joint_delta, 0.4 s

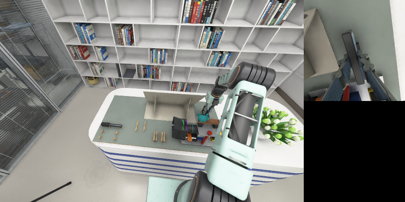R joints 23 60 4 71 -5 49 -18, 604 -217 90, 0 0 -100, 0 -100 0, 17. Torso joints 384. Base. Camera 0 144 787, 69 7 -72, 11 -99 0

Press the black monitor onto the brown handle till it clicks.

R501442502507504550498490 B500500500
